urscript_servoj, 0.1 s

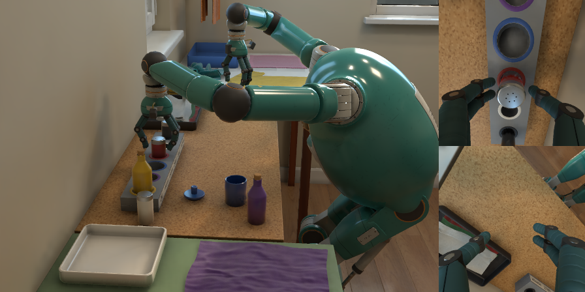R joints 127 81 -63 121 116 -102 -65, 412 -195 156, 0 0 -100, -75 66 0, 71, tips 0 -45 146, 12 43 147, -12 43 147. L joints 117 71 -69 86 -82 97 47, 584 257 78, 0 0 -100, 100 7 0, 55, tips 0 37 145, 12 -35 146, -12 -36 146. Torso joints 319. Base. Camera 189 1698 663, 14 -92 -37, -99 -15 0
servoj([2.2228, 1.4071, -1.1061, 2.1152, 2.0187, -1.7780, -1.1382]) # right
rq_move(111) # right
set_thumb([0.000, -0.045, 0.146]) # right
set_index([0.012, 0.043, 0.147]) # right
set_middle([-0.012, 0.043, 0.147]) # right
servoj([2.0349, 1.2414, -1.2062, 1.5087, -1.4338, 1.6999, 0.8238]) # left
rq_move(144) # left
set_thumb([0.000, 0.037, 0.145]) # left
set_index([0.012, -0.035, 0.146]) # left
set_middle([-0.012, -0.036, 0.146]) # left
set_torso([0.319])
set_base([0.000, 0.000, 0.0000])

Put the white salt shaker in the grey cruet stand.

set_middle([-0.012, 0.044, 0.147]) # right
servoj([2.0512, 1.2419, -1.2000, 1.5007, -1.4265, 1.7203, 0.8216]) # left
set_thumb([0.000, 0.036, 0.145]) # left
set_index([0.012, -0.036, 0.147]) # left
set_base([0.000, 0.000, -0.0001])
